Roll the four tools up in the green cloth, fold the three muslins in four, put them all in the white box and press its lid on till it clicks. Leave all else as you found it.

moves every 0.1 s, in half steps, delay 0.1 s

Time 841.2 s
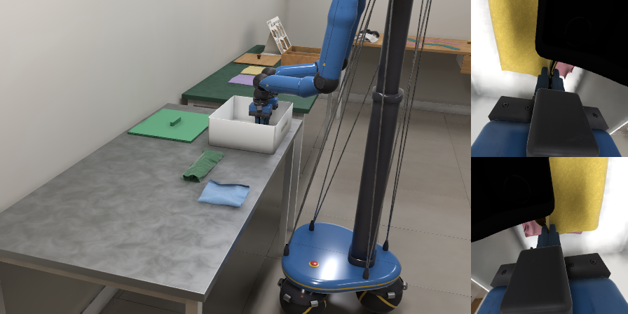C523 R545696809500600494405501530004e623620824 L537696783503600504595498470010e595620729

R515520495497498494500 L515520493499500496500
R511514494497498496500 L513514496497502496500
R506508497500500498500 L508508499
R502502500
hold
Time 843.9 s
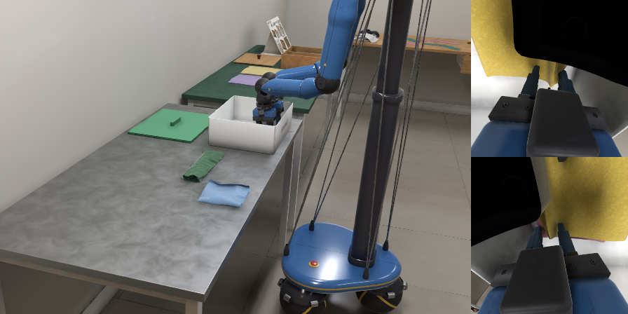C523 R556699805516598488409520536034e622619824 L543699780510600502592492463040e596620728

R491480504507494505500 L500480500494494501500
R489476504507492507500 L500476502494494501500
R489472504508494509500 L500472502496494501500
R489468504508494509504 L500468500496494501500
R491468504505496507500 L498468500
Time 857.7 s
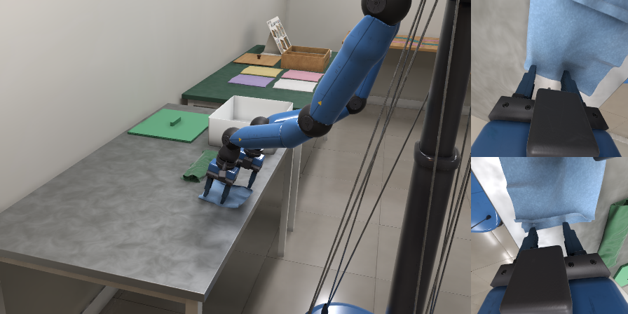C523 R516702660476597507407475528052e605618659 L492702633475597508593526473052e562612582

R517500495
R515500495
R510500496
R506500499
hold
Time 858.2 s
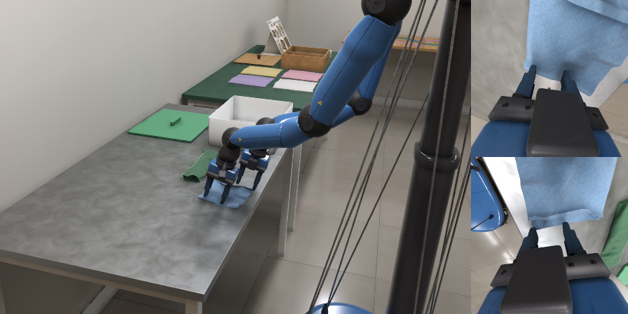C523 R520702659476597507407474528052e609619659 L492702633475597508593526473052e562612582

hold
hold
R502486500 L500488500498500500500
R502472500500500498500 L502474498498500498500
R504466501499500496500 L504468497497502496500
R504466501499500494500 L508468497497502494500
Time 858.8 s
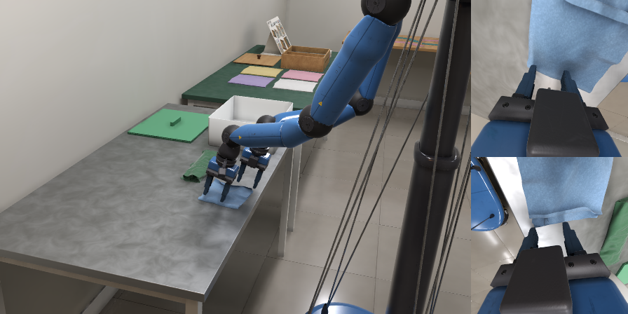C523 R520699659476597507407475528052e611619660 L492699633476597507593525473052e563612582

R502470498496500490500 L515472495496502490500
R499474494496502487500 L525474494496502487500
R498478490495506483500 L539476491495504481500
R500480486492508479500 L549476487492506477500
R502480486492506477500 L552478487492508477500
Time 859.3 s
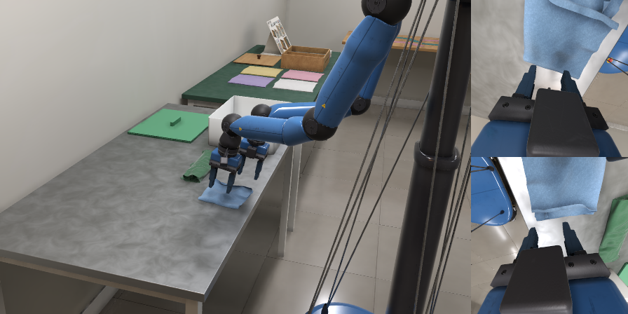C523 R521691658487599504406486530052e607619659 L498691631487599504594514469052e565614580

R502482487492506479500 L552482487492506479500
R500488490495506485500 L543486488493504483500
R501494494496504489500 L527490493496504489500
R499496496 L514496498
L506500499
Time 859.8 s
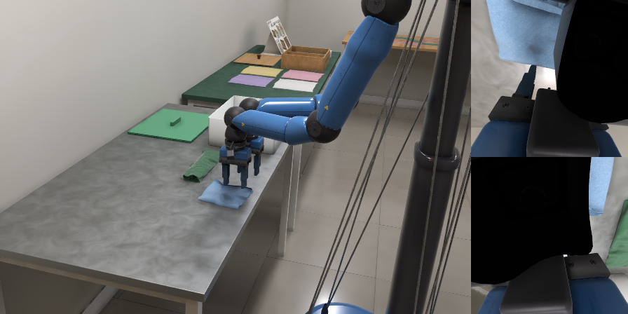C523 R521687655504600499407504536052e598616659 L510687628504600498593496464052e567615578

hold
hold
hold
B503500500
B510500499
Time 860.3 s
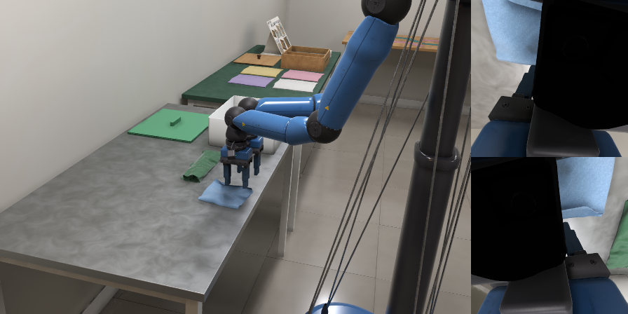C523 R521687655504600498407504536052e597616659 L510687628504600498593495464052e568615578

B517499499
B523499499
R494504503500500498500 B527499498
B530499498
B531498498
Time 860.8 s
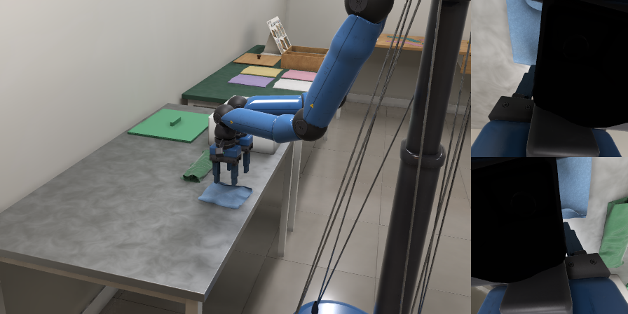C523 R510687660505600498407505536052e588616663 L499687633504600498593495463052e558615582

B531498498
B529499498
R502498500 B525499498
B520499499
B514499499
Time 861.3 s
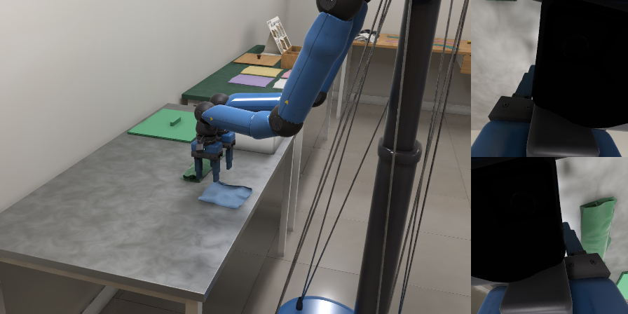C523 R495687666505600498407505537052e573616669 L485687639504600498593495463052e543615588

L504498497500500500500 B507500499
L504496497
hold
hold
hold
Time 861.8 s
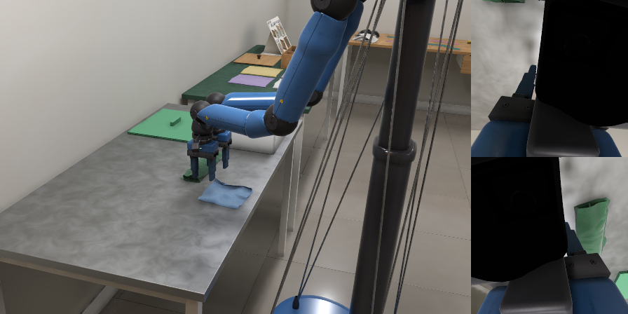C523 R493687667505600498407505537052e570616670 L483687640504600498593495462052e539615590

hold
R498502500 L498502500
R499508492 L499508494
R499514484500500498500 L502514487500500498500
R498520478 L503522483
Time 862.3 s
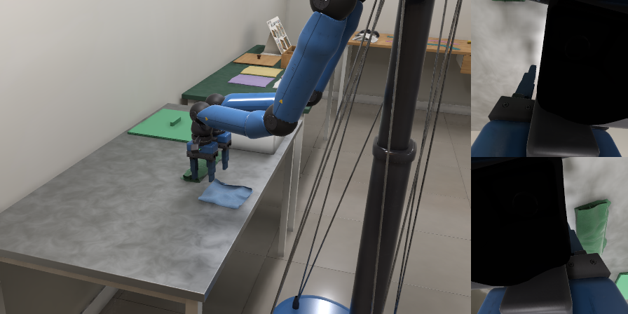C523 R493688666505600498407505537052e569616670 L482688639505600498593495462052e539615589

R497526474500500498500 L499526482500498498500
R496530476498500498500 L499528482500498498500
R494528481498500498500 L499528486500500498500
R499526486 L502528489500500498500
R500524490500500498500 L501524494
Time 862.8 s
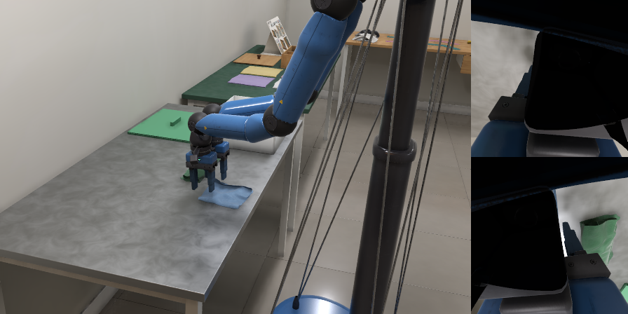C523 R492696660507600497407507537052e565614668 L482696635507600497593492463052e538615589

R504522497 L504520499
R505518503 L505518503
R505516505 L505516507
R503514506 L504514509
R503516507 L503514507
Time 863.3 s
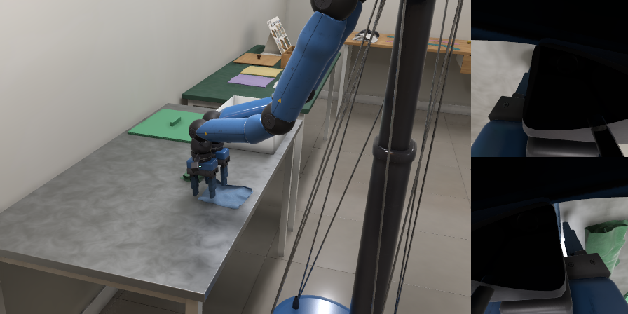C523 R493701660508600497407508537052e562613668 L483701635507600497593492463052e537614590

R503514507 L503514506
R503510506 L505512505
R503508504 L503508504
L500504502
hold
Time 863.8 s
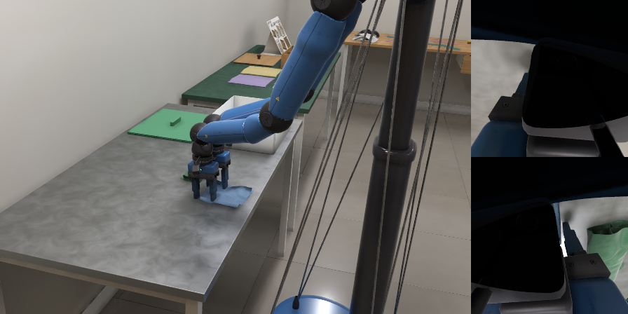C523 R494705661508600497407508537052e562613668 L484705637507600497593492463052e536613592

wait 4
R500502500 L502502500
L502504500
R500502500 L500506500
L500506500
R500504500
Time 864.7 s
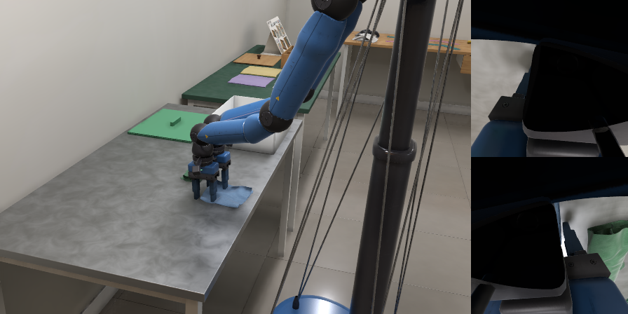C523 R494705661508600497407508537052e562613668 L484705637507600497593493463052e535613592

hold
hold
L502508500
hold
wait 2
R500504500500500500493 L500506500499500496493
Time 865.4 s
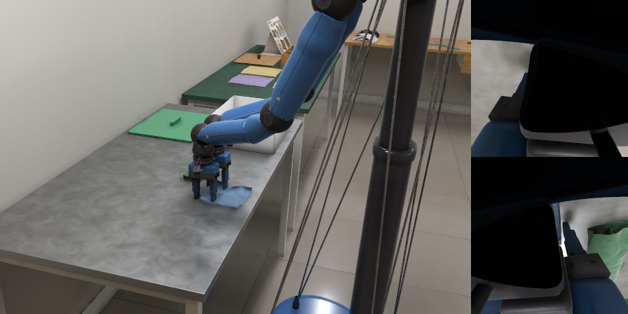C523 R494705661507600498407508537052e562613668 L484705637506600498593493463052e536613592

hold
L502508500
R500504500
hold
hold
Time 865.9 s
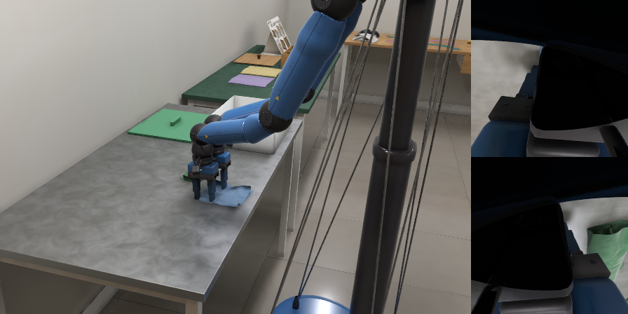C523 R494705662506600498407507537045e562613668 L484705637507600497593493463045e535613592

R502504500500498498493 L504508499500500498492
hold
hold
hold
R502504498500500498492 L506506497499500496493
hold
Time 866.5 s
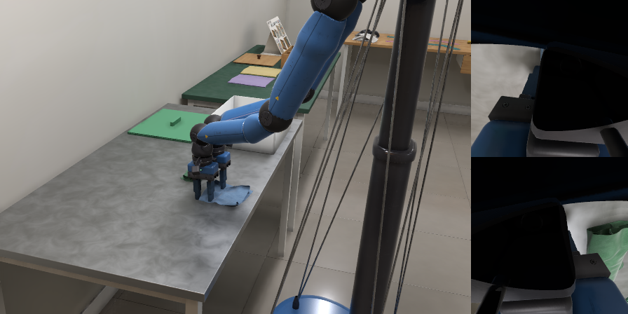C523 R493705662507600498407507537038e562613668 L483705637506600498593493463038e535613592

R504504499
hold
hold
R504504499500500498492 L507508497498500498490
hold
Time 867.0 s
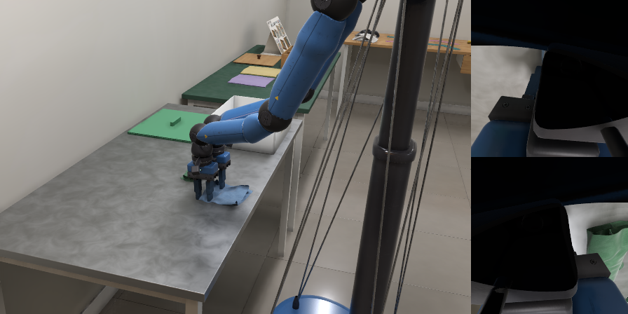C523 R493705661507600498407507537025e562613668 L483705637507600498593493463026e535613592

hold
hold
R502504500498500500492 L505506495500500498493
hold
hold
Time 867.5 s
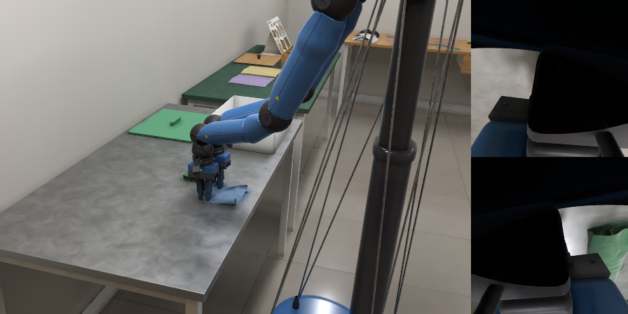C523 R494705661507600497407508537017e562613668 L484705637507600497593493464016e535613592

L502508498
R500506500502500500491 L502508498500500498493
hold
R502506502
R502506502500500498494 L502508498498500500495
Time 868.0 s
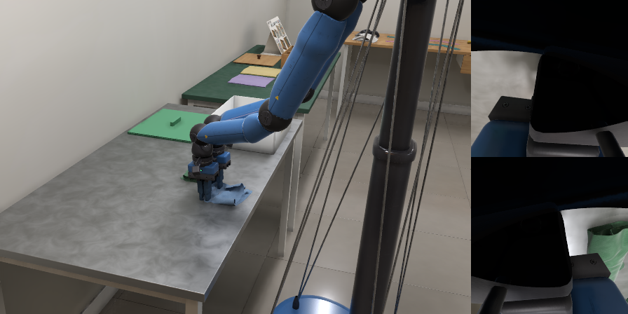C523 R494705661507600498407507537012e561613668 L484705637508600498593492464011e535612592

R502506502500500498494 L502508498498500500495
R502506502500500500495
R502506500500500500495 L502508498500500500500
R502506500500500500495
hold
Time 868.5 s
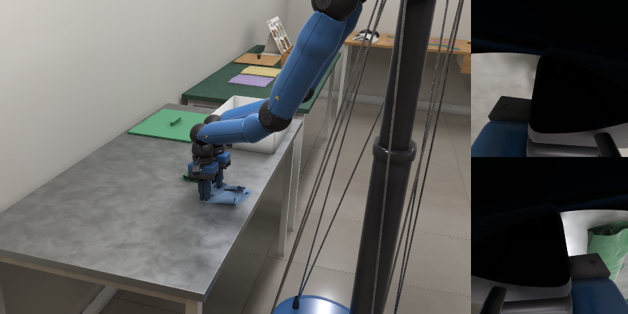C523 R494705661507600497407508537011e561613668 L484705637507600497593492464006e535612592

hold
hold
hold
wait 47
R502502502 L501504496
R504496501 L503498495500500502500
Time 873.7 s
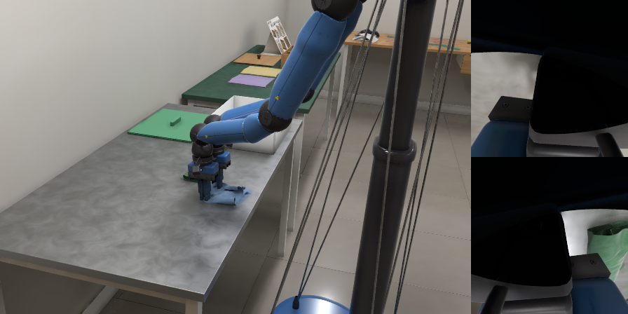C523 R494705661507600497407508537010e562613668 L484705637507600497593492464006e535613592

R506492501500500502500 L505490495500500502490
R508486499 L505482495500500502500
R508480499501498504500 L506478497501502504500
R508476499503498504500 L506476497
R510472498503500504500 L509472494501500504500
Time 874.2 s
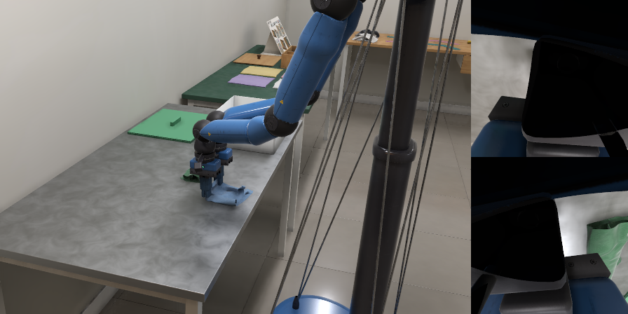C523 R495701661505600498407505536004e567615668 L485701636505600498593495463003e539615589

R510468498 L511468494501498506500
R514466497503500504500 L511466496501500504500
R514466497503500506500 L511468496501500504500
R510474498 L509474496
R506484499500500502500 L507482497500500502500
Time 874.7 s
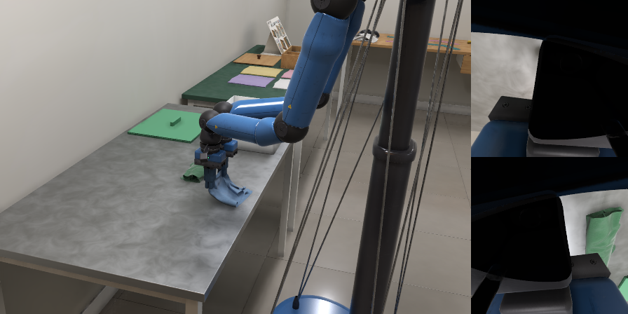C523 R498692660501600500407501536004e575618669 L488692635501600499593499463003e546617584

R502492502
hold
hold
L500500498
R502498500 L502498498
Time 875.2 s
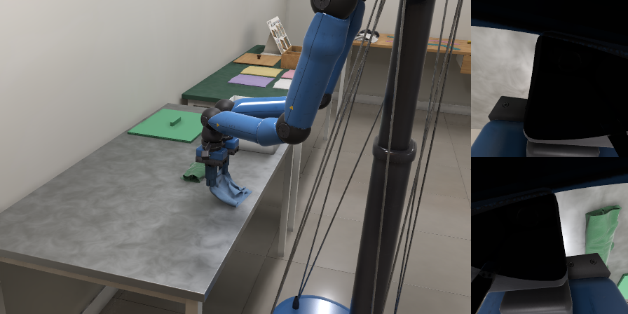C523 R498690660500600500407500536004e577618669 L489690635500600500593500463003e547618583

R506490499502500502500 L506490497500500502500
R512480498503500504500 L511480496501500504500
R515470495503498504500 L515470493501498506500
R515462495503498506500 L515460493503498507500
R515456495503500507500 L515456493503498507500
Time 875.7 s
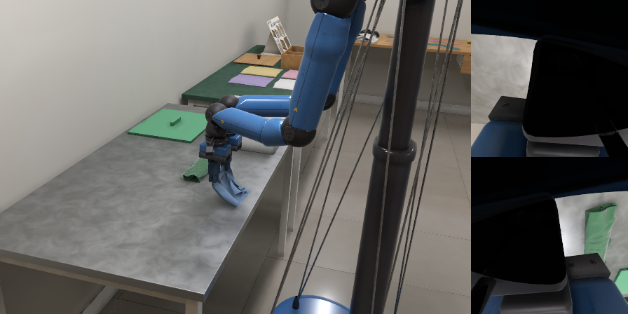C523 R501685659497600501407497535004e581619669 L491685634497600501593503464003e551619580

R511454496504500509500 L513454495503498507500
R506454499504498509500 L507452497502498510500
R502454502503498507500 L502452498502498510500
R498450502503498507500 L498452500504498509500
R496450503504498509500 L498450500504498509500
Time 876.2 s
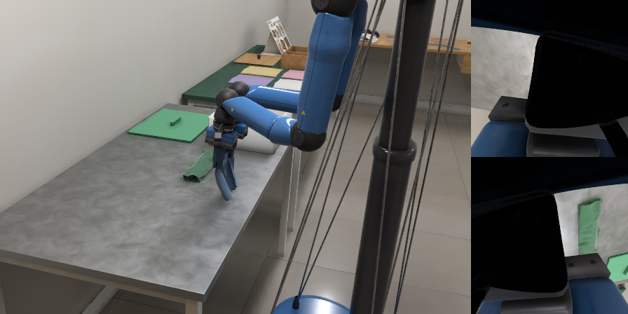C523 R503672659488599504407488534004e588620669 L494672633488599504593513466003e557620575

R496448501504498511500 L496446501504498509500
R498446500506498511500 L496446499504500511500
R496444503506500511500 L498446498502500512500
R494444503504500509500 L498444500502498512500
R491442504504498509500 L490440502504498511500
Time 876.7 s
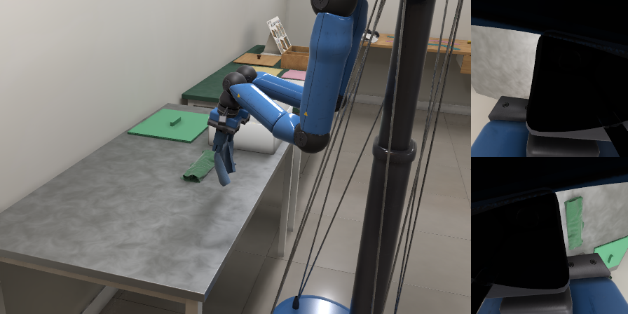C523 R502656659478597508408476532004e590620669 L493656634478597508592524468003e559620573

R485438507504498511500 L487438505504498511500
R481436508504498511500 L485438505502498512500
R483440507504498509500 L485440505502498510500
R487454505503500507500 L485452505503498507500
R489468504503500506500 L488468502501498506500
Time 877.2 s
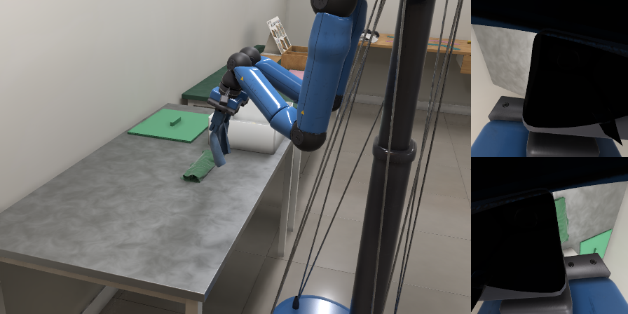C523 R498640660468594510411466530004e587620669 L489640635468594511589534470003e557620575

R494484501
L498496500
hold
hold
hold
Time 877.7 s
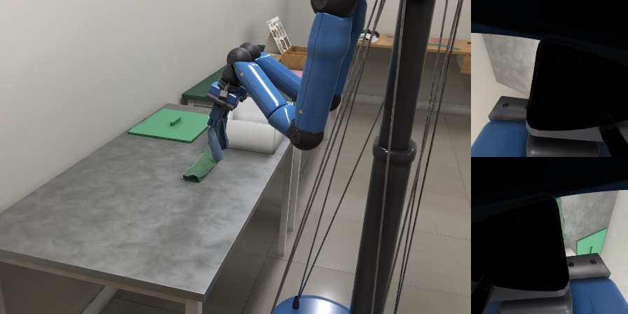C523 R496637661467594511411465529004e585620668 L488637635466593511589536471003e556620577

hold
hold
hold
hold
hold
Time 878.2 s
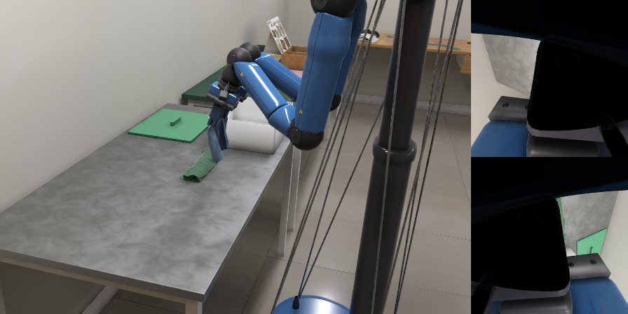C523 R496637661467594511411465529004e585620668 L488637635466593511589536471003e556620577

hold
hold
B500498500
B500494500
B500489500
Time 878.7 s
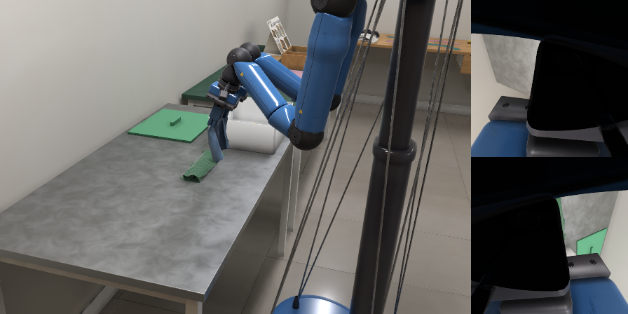C523 R497637661467594511411465529004e585620669 L488637635466593511589536471003e556620577

B500483500
B501477500
B501472501
B501468501
B501464500
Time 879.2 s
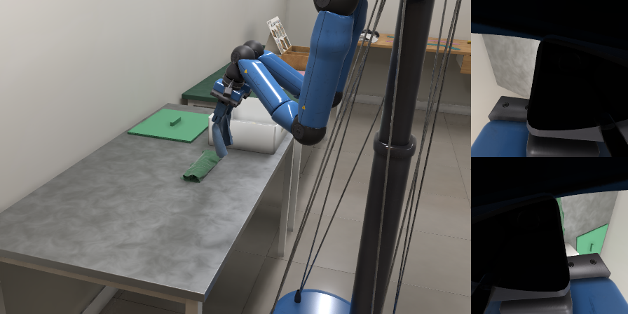C523 R500637672467594511411465529004e588620679 L492637647466593511589536471003e559620587

B501459500
B501455501
L502498502 B501452501
B501449501
B502445501
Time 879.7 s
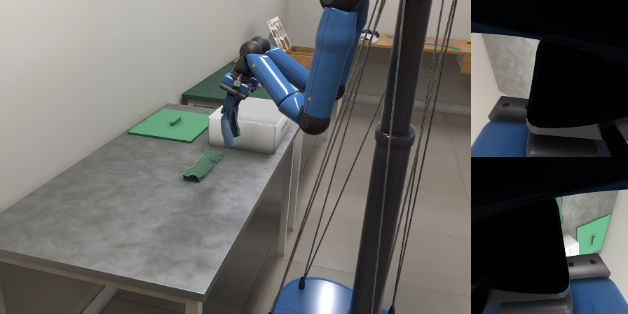C523 R507637695467594511411465529004e595620701 L499637670466593511589536471003e566620609

B502443501
B501441501
B501440501
B502439501
B502439500
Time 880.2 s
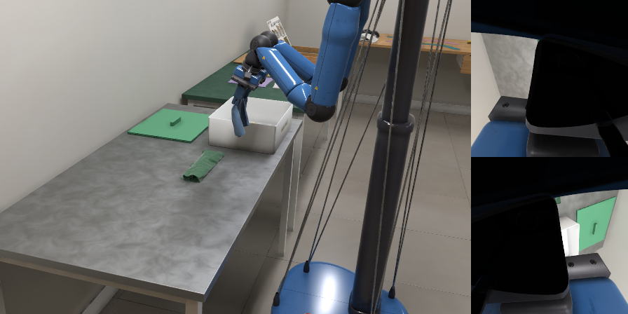C523 R516637726467594511411465529004e604620732 L508637701466593511589536472003e575620640

B502439500
B502440501
B502441501
B501442501
B501444501
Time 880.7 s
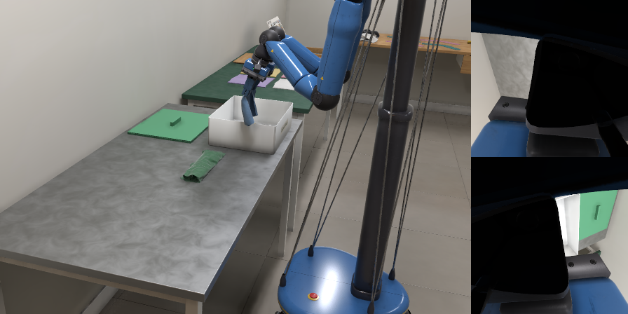C523 R526637759467594511411465528004e613620764 L518637733466593510589536472003e585620672

B501446501
B502450501
B501453501
B501457500
B501460500
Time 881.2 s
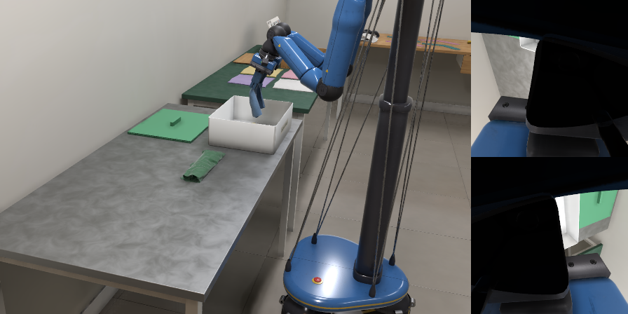C523 R534637786466594511411465528004e621620792 L526637760466593510589536472003e593620700

B501465500
B501470501
B501475501
B501479500
B500485500
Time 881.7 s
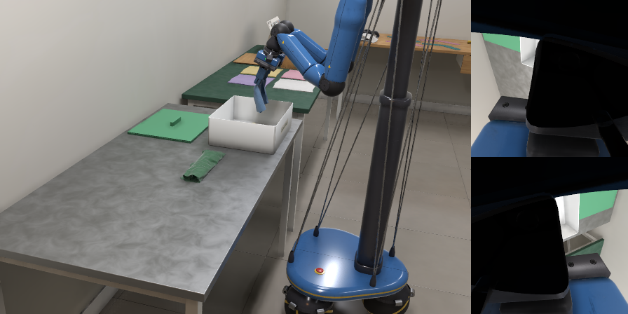C523 R538637802466594511411465528004e626620810 L530637777466593510589536472003e598620718

B500490500
hold
hold
hold
hold
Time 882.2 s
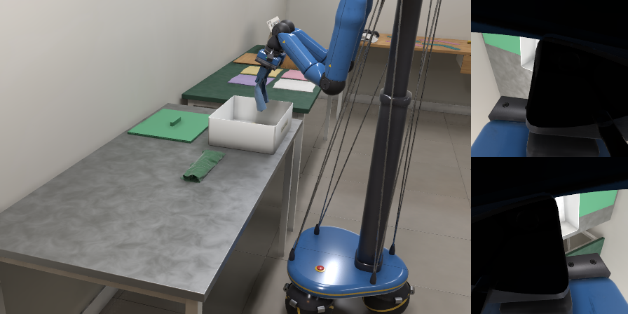C523 R539637805466594511411465528004e628620814 L531637780466593510589536472003e600620722

hold
hold
hold
hold
hold
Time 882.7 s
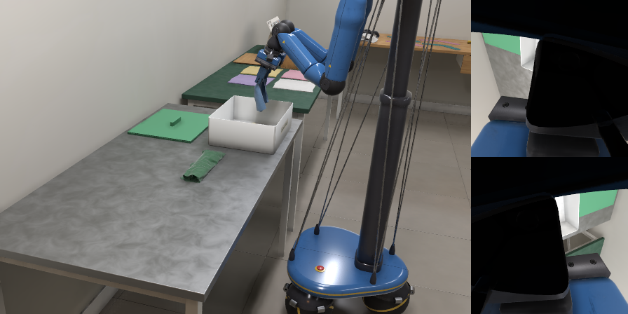C523 R539637805466594511411465528004e628620814 L531637780466593510589536472003e600620722

hold
hold
hold
hold
hold
